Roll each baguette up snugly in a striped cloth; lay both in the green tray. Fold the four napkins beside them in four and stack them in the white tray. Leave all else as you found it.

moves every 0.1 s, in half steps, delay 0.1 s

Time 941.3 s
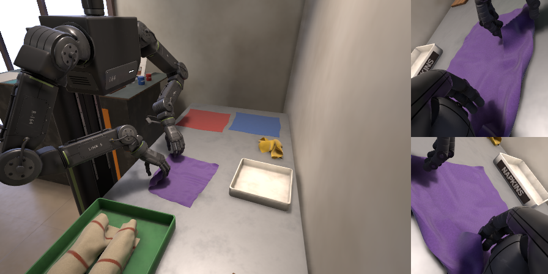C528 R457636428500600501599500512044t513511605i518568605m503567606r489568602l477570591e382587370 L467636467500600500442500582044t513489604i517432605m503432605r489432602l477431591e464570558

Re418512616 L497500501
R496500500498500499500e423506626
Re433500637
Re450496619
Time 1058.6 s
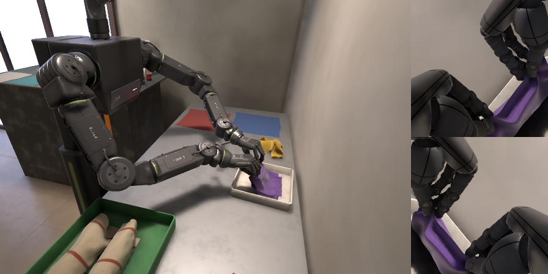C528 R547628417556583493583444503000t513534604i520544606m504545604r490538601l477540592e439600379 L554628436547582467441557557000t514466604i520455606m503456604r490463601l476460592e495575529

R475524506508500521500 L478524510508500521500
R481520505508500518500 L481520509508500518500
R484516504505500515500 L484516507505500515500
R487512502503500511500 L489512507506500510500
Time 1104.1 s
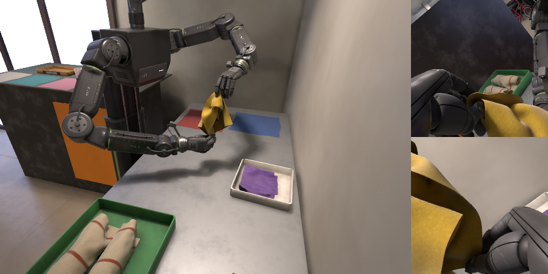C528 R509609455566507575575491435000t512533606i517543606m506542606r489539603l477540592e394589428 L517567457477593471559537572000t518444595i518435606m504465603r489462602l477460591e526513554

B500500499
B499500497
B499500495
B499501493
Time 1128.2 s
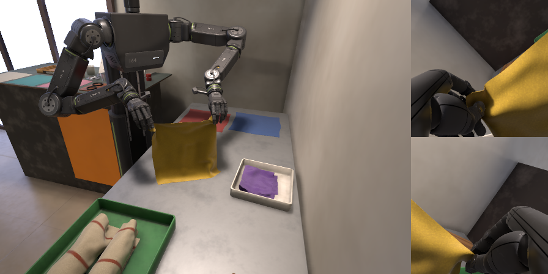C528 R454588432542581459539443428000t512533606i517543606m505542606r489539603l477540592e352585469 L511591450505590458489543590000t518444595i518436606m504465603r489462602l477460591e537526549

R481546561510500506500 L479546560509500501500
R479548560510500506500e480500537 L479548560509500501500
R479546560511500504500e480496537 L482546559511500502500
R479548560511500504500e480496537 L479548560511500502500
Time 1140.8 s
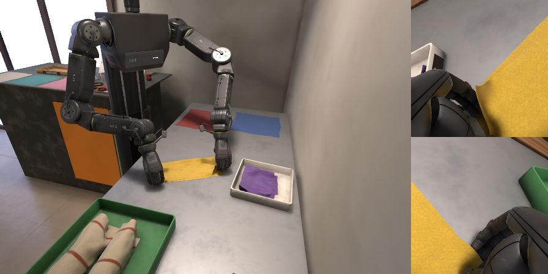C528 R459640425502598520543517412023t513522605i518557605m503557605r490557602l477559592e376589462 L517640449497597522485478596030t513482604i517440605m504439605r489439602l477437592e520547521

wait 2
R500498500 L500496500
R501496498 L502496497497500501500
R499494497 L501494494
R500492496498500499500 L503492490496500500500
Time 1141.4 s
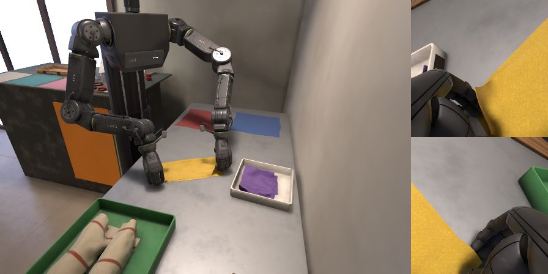C528 R459640425502598520543517412023t513522605i518557605m503557605r490557602l477559592e376589462 L517640448496598521485478596030t513482604i517440605m504439605r489439602l477437592e520547522

R500490496497500498500 L505490487
R501486494 L506486485494500499500
R500482493495500497500 L506484485494500499500
R498476492493500496500 L506476485489500498500
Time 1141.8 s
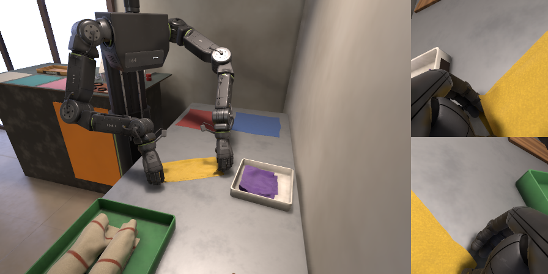C528 R459638424503598518544515411023t513522605i518557605m503557605r490557602l477559592e376589461 L518638446497598519485481597030t513482604i517440605m504439605r489439602l477437592e519547521

R497470494490500497500 L507470488489500498500
R497460494489500496500 L506462490487500499500
R497454494487500495500 L507454492485500498500
R497450494485500494500 L508448491483500497500
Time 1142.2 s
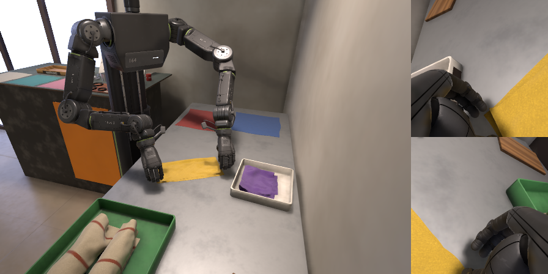C528 R459633422505599513544510411023t513522605i518557605m503557605r490557602l477559592e374589461 L520633443498599513484487598030t513482604i517440605m504439605r489439602l477437592e521545522

R496450495485500494500 L507448492483500497500
R498454496486500492500e486494492 L506452494485500498500
R498460496488500493500 L505460496488500497500
R498470499491500495500 L504470498491500499500e510484506
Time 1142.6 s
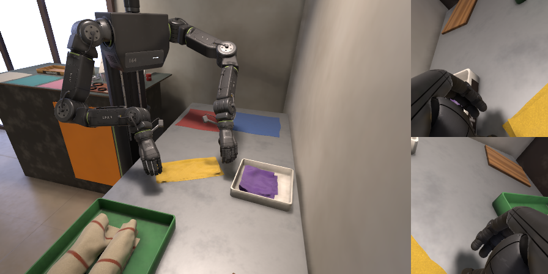C528 R459625421509599505544500410023t513522605i518557605m503557605r490557602l477559592e371588460 L521625441499600504484496599030t513482604i517440605m504439605r489439602l477437592e525541526

R498480499 L503480499494500499500
R498488499497500498500
L499494502
hold
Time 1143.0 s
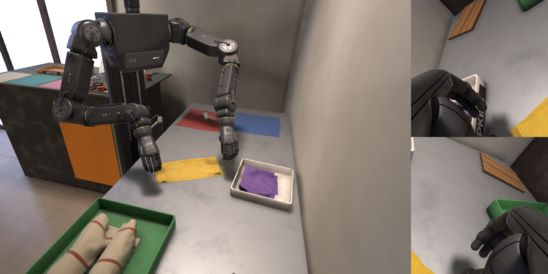C528 R459622420511599502544497410023t513522605i518557605m503557605r490557602l477559592e370587460 L522622440500600500484500599030t513482604i517440605m504439605r489439602l477437592e526539527

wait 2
R501496505500498500500t500494500i500505500m500506500r500506500l500506500 L496496507499498502500t500506500i500494500m500494500r500494500l500495500
R501494510500494500500t500489500i500511500m500511500r500511500l501510500 L493494512499496502500t500508500i500492500m500492500r500492500l501495500
R504488516498488499500t500489500m500510500r500510500 L490488522497492501500l501495500
R506484525498482499500m500506500l500506500 L487484530497488501500l500496500
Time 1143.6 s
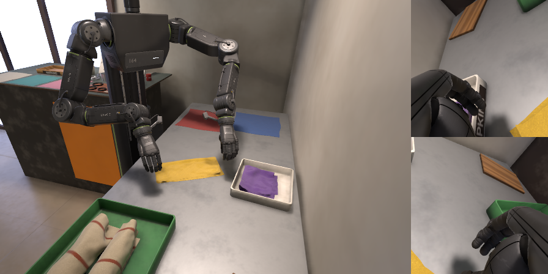C528 R459622420511599502545496411033t513517605i518562605m503562605r489563603l477564592e370587459 L521622441500600500484500599040t513487604i517435605m504434605r489434602l477433592e527539528

R511478532499476497500 L481478540495482501500
R514474539499470497500i500501500 L479474548494478503500
R516468544498466496500 L475470555494474503500
R516466547498462496500 L473468558494474503500
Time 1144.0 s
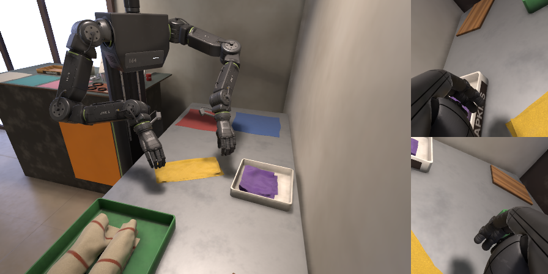C528 R461619425512599502556495417046t513510605i518568605m503568605r489569602l477570592e368586458 L519619447499600497475502597046t512490604i517432605m504431605r489431602l477429592e530540535

R517466550498460496500 L472466560494472503500
R519468551499462497500 L471468562494472503500e514504550
R520470556499462497500 L467470564494474503500
R523476563499464497500 L465474567494476503500
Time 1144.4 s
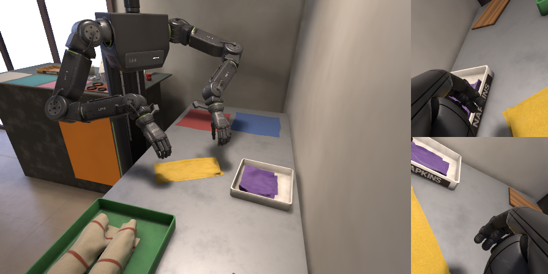C528 R464613433513599503572493431046t513510605i518568605m503568605r489569602l477570592e366584455 L514613456498600493460506591046t512490604i517432605m504431605r489431602l477429592e534542545

R527480569500466496500 L462482573495476504500
R531484577500468496500 L461486577495478504500
R535488583501470498500 L458492580496480502500e504514549
R536494589501470498500 L456494583496480502500e501514545
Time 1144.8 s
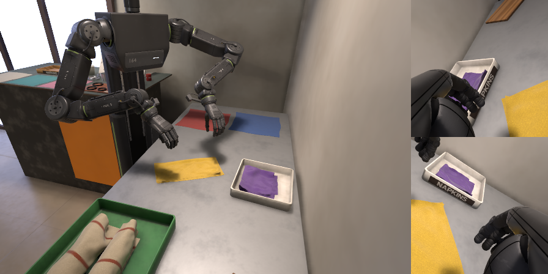C528 R468610444514599506584491447046t513510605i518568605m503568605r489569602l477570592e368584454 L508610467498599489447508584046t512490604i517432605m504431605r489431602l477429592e535544554

R537496591501472498500 L455498585496482502500
R538496592501472498500 L455498585496482502500
R538496590501472498500 L456500583498482503500
R535496583501474498500 L457500577498484503500
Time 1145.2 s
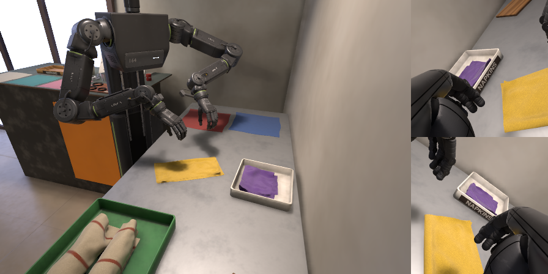C528 R475609459513599508592491462046t513510605i518568605m503568605r489569602l477570592e374587456 L502608481498599485438510578046t512490604i517432605m504431605r489431602l477429592e535547562

R526496566501480498500 L464500560499486502500e495516525
R517496550501486498500 L463500539498492503500e504490489
R514498536501490498500 L464500525498496503500e521424417
R512498528501490498500 L472500523500496504500e524364361
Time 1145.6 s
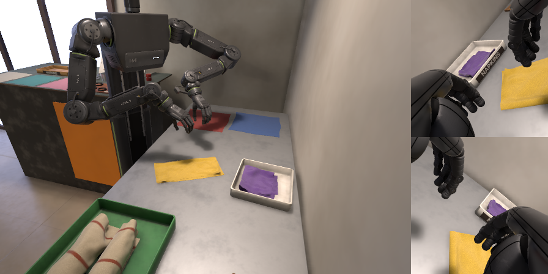C528 R480608471513599510596490474046t513510605i518568605m503568605r489569602l477570592e380589459 L495608491497599483431510572046t512490604i517432605m504431605r489431602l477429592e534549566

R509498524500492500500 L489500526502494501500e503334325
R504498516500494500500 L508498526505494496500e484354349
R500498512 L515498518e481406405
Le489452456
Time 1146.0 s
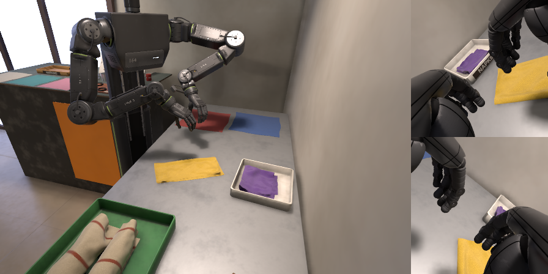C528 R482608475512599511597490478046t513510605i518568605m503568605r489569602l477570592e383589460 L492609495496598482430510570046t512490604i517432605m504431605r489431602l477429592e536528543

hold
hold
hold
hold
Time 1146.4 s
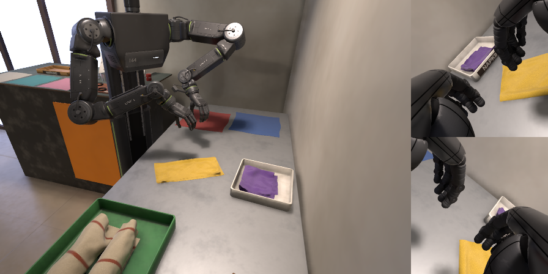C528 R482608476513599511597490479046t513510605i518568605m503568605r489569602l477570592e383589460 L493608496497599483429510570046t512490604i517432605m504431605r489431602l477429592e534522538

hold
hold
R498500499 L497498501
hold
L498500499
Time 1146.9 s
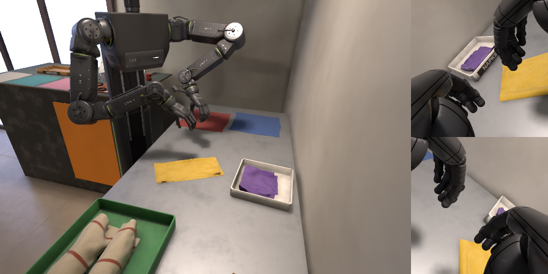C528 R482608475513599511597490479046t513510605i518568605m503568605r489569602l477570592e383589460 L493608496498599484429510570046t512490604i517432605m504431605r489431602l477429592e534522537

hold
hold
hold
hold
B501495504
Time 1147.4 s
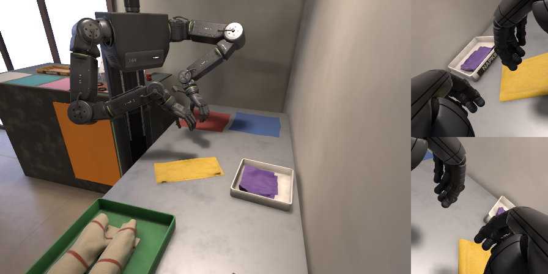C528 R482608475513599511597490479046t513510605i518568605m503568605r489569602l477570592e383589460 L493609496498599484429510570046t512490604i517432605m504431605r489431602l477429592e534522537

B503487512
B506478522
B509470530
B512461537
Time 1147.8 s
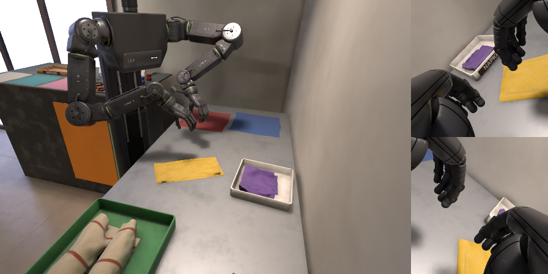C528 R482608473512599511598490484046t513510605i518568605m503568605r489569602l477570592e383589454 L492609494498599483426510567046t512490604i517432605m504431605r489431602l477429592e531522537

B514454544
B516448551
L497498501 B518443556
B520438560
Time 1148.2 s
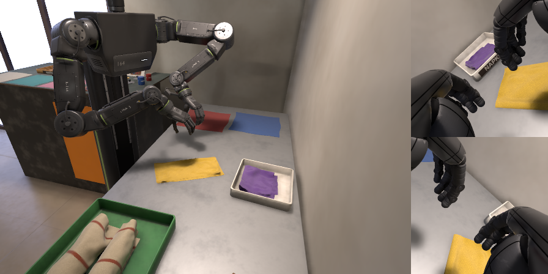C528 R480608464510599513599490497046t513510605i518568605m503568605r489569602l477570592e385589434 L488609486501599483418510556046t512490604i517432605m504431605r489431602l477429592e521522535

B521435563
B521434565
B521434565
B521435564
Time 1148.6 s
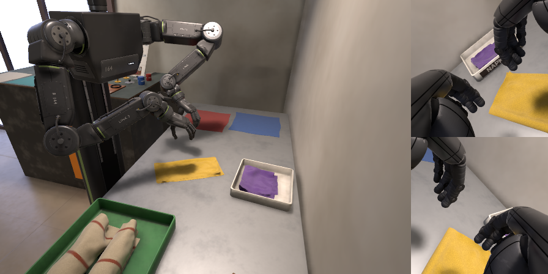C528 R481609452508599515598490516046t513510605i518568605m503568605r489569602l477570592e393589405 L483608475504599484408510539046t512490604i517432605m504431605r489431602l477429592e508522530

B520437562
B519441558
B517445553
B515451548
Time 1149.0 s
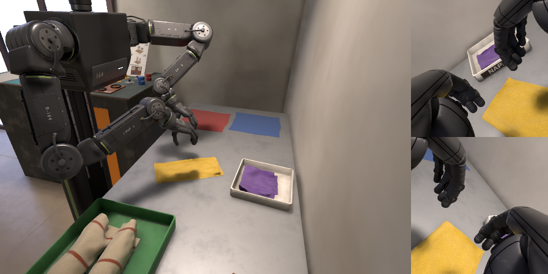C528 R483608440505599516594490534046t513510605i518568605m503568605r489569602l477570592e406589378 L482608464507599485403510522046t512490604i517432605m504431605r489431602l477429592e496522522

B513458542
B511465534
B508473526
B505482517
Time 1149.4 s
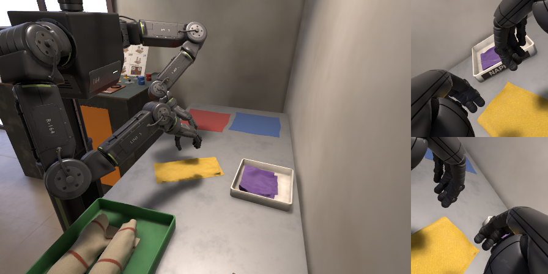C528 R486609433503599517589490545046t513510605i518568605m503568605r489569602l477570592e418589361 L482608457508599486401510510046t512490604i517432605m504431605r489431602l477429592e488522516

B502491508
hold
hold
hold
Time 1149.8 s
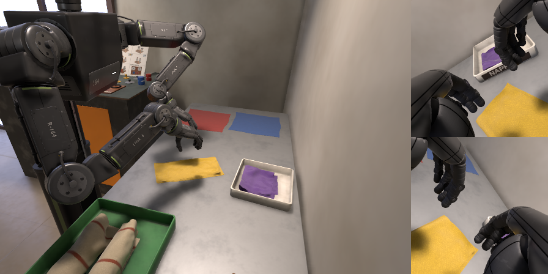C528 R487608432503599516588490547046t513510605i518568605m503568605r489569602l477570592e421589357 L482608455509599486401510508046t512490604i517432605m504431605r489431602l477429592e486522514

hold
hold
hold
hold
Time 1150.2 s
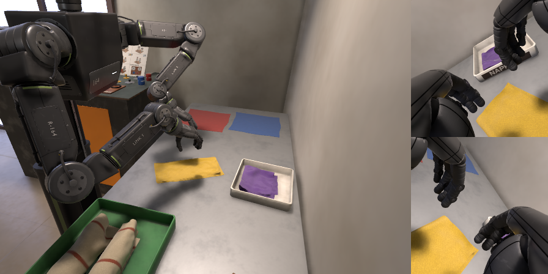C528 R487609433503599516588490547046t513510605i518568605m503568605r489569602l477570592e421589357 L482609456509599486401510508046t512490604i517432605m504431605r489431602l477429592e487522514

hold
R497502501 L497502501
R498512499e502512501 L498512499e500512500
R498528499e502530501 L498528499e500530500
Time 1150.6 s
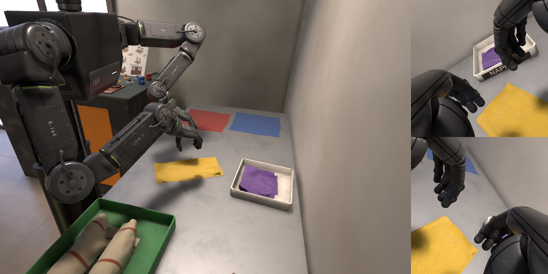C528 R487609433503599516588490547046t513510605i518568605m503568605r489569602l477570592e421589357 L482609456509599486401510508046t512490604i517432605m504431605r489431602l477429592e487522514

R498546499e500546500 L498546499e500546500
R498558499e500554500 L498558499e500558500
R498562499e498556499 L497564501e500562500
R497558501e500556500 L497558501e500558500
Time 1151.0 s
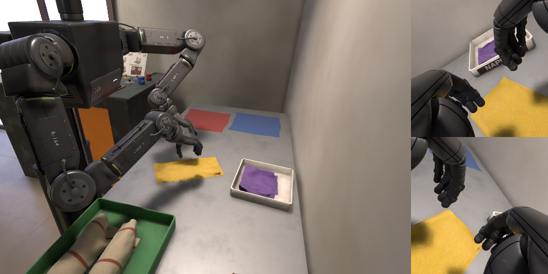C528 R487617433503599516588490547046t513510605i518568605m503568605r489569602l477570592e421595357 L482617456509599486401510508046t512490604i517432605m504431605r489431602l477429592e487529513

R497544501e504552500 L497544501e499544502
Re506534501
hold
hold
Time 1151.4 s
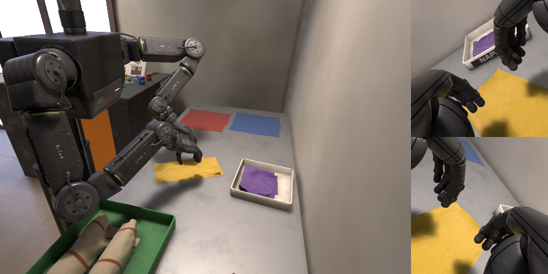C528 R487624433503599516588490547046t513510605i518568605m503568605r489569602l477570592e421604357 L482624456509599486401510508046t512490604i517432605m504431605r489431602l477429592e487537514

hold
R500504500 L500504500e498506511
R501508503499500502500 L499508502499500502500e494514515
R502514504 L501514503e492520521
R503518506500498504500 L501518505500498504500e490522524
